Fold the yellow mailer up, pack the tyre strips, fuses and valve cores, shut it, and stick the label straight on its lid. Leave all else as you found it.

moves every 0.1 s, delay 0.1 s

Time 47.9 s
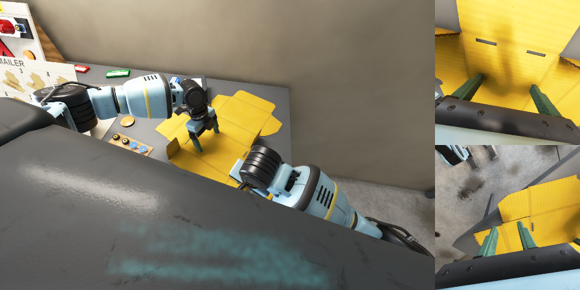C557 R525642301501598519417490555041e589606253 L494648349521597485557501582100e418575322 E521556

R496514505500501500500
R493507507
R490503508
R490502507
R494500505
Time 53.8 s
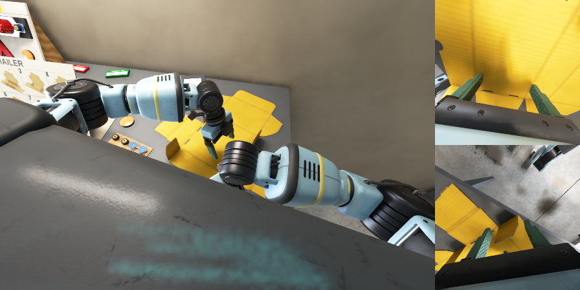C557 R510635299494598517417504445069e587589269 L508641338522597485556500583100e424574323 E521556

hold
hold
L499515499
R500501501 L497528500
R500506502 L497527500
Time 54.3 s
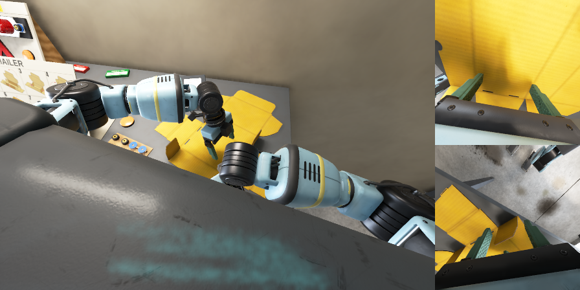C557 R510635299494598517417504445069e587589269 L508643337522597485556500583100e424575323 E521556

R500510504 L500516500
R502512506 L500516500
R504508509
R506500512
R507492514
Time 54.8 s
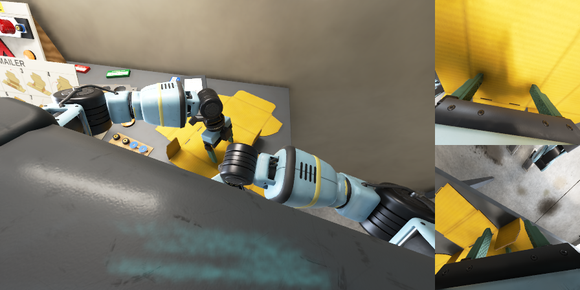C557 R510639301494598517417504445069e588590269 L508648338521596485556501583100e425578323 E521556

R508487515
R510487517500499500500
R513487521500497500500
R515488525501494500497
R515492528501491499500
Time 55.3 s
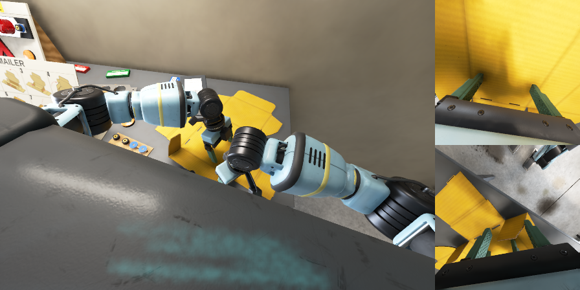C557 R514633308492599515419502442070e590586271 L508648338521597485556501583100e425578323 E521556

R516497529501488498500
R515502529501486498500
R514506527501486498500
R512510523501488498500
R510512520501489498500
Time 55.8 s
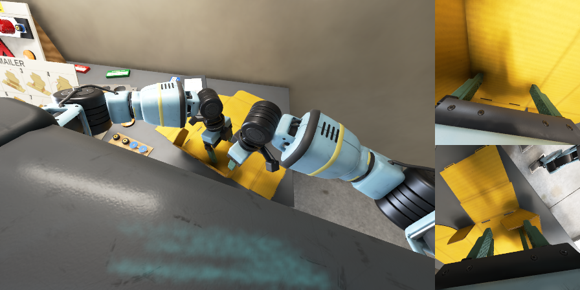C557 R520630321488598513434502425067e592580273 L508648338521597485556501583100e425578323 E521556

R508514514500493499500
R506515509500496500500e500500500 L500512500
R504513504 L499495499
R502511500500499498500 L499475499
L500456500
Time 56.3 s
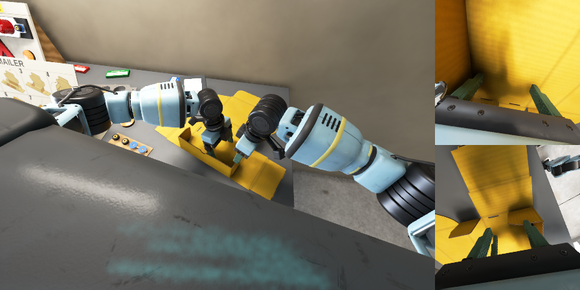C557 R523633327485598512443501418066e592579274 L508648338521597485556501583100e424577323 E521556

L498453497e491477506
L492466488
L487481481
L487505483
L492526489
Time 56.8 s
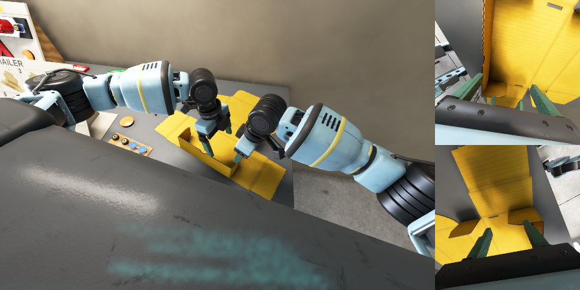C557 R523632327485598511443501418067e592578273 L505629334521597486556500583100e417569323 E521556

L498537496
L501538502
L503533505
L504526505
L502520504
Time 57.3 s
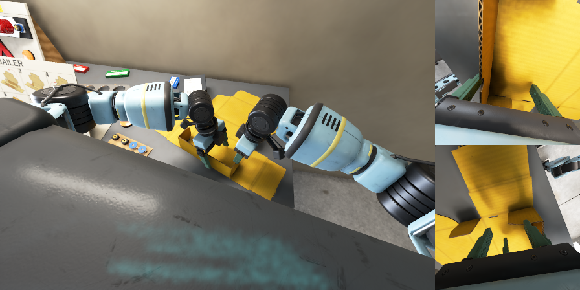C557 R523632327485598511443501418067e592578273 L502643330521597485556500583100e417576321 E521556

R501507498 L500517501
R502493499500499498500 L500515500
R506479504499497499500
R515477516500493500500
R524487525499489500500
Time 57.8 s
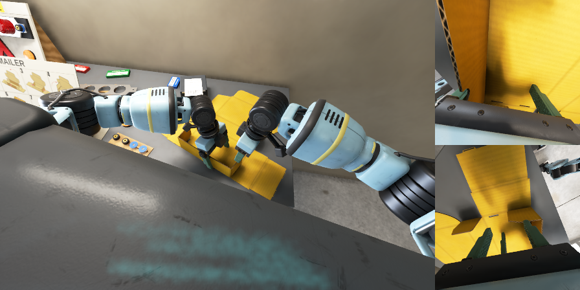C557 R524628327486598510445501417067e593576275 L504648332522596486556499583099e419578321 E521556

R529494530498486500500
R529497532498485501500
R527503531498486501500
R523511528498487501500
R516520525499490500500
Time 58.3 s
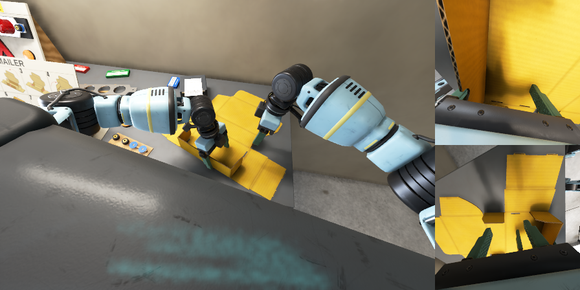C557 R538625342483598503467497406067e592570277 L504648332522597487556499583099e419578321 E521556

R510525520500493500500
R506522513501495500500
R504513508501497500500
R502506505
hold
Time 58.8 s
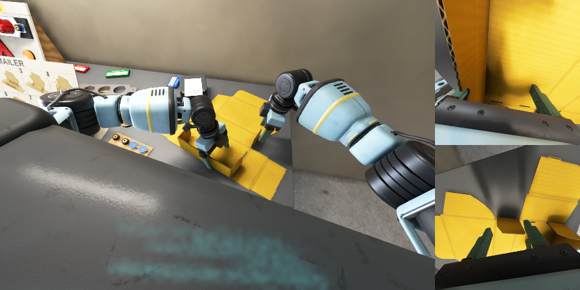C557 R543634349482598500479496402067e584571280 L504648332522597487556499583099e419578321 E521556

hold
hold
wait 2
R500502503
hold
R500501503
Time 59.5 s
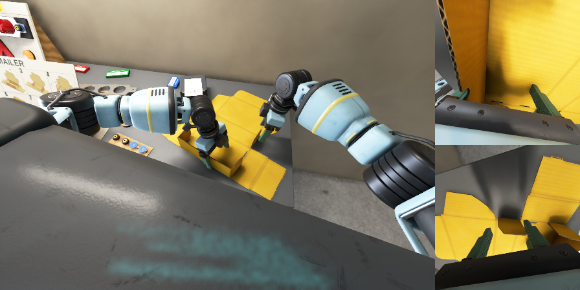C557 R543635350482598501479497402067e583571280 L504648332522597487556499583099e419578321 E521556

hold
R501501502
R501502502
R501507500
R501513499
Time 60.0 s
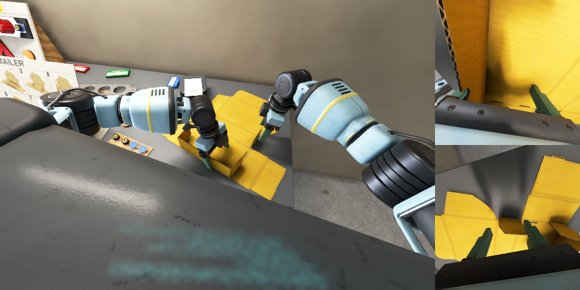C557 R543635351482598501479497402067e583571280 L504648332522597487556499583099e419578321 E521556

R500514497
R498510495
R496503493
R494496491e510498498
R493491490
